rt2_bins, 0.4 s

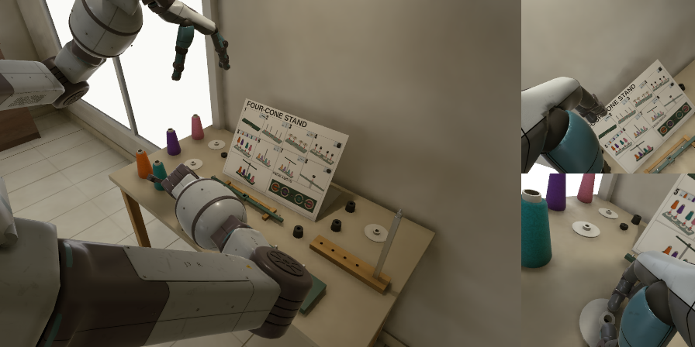R 524 297 7, -10 18 -98, 86 51 0, 9, tips 25 37 133, 26 78 135, 8 54 93. L 599 272 481, 0 0 -100, -100 0 0, 119, tips 21 14 152, 30 -130 154, 6 -130 154. Base. Camera 204 -492 789, 49 62 -61, 79 -61 1

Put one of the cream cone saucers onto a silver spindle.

0 128 128 127 128 128 128 248 128 128 128 128 125 128 128 128 128 128 128 128 128 128 128 0 128 128 128 128 128 128 128 128 128 128 128 128
